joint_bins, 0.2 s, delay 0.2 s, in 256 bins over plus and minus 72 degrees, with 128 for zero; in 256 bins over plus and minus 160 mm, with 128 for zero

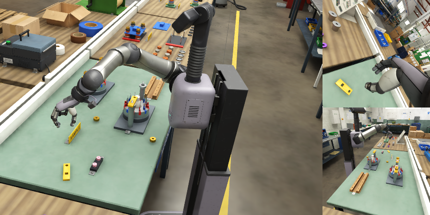R joints 118 -6 77 67 -92 -72 69, 542 183 247, 0 0 -100, 99 10 0, 34, tips 12 16 105, 19 63 105, 5 62 105, -8 33 55. Torso joints 775. Base. Camera 372 1288 1000, -14 -85 -51, -99 9 11

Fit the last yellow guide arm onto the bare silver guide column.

126 128 125 131 126 131 132 127 128 126 128 128 130 128 128 131 128 128 128 128 128 128 128 128
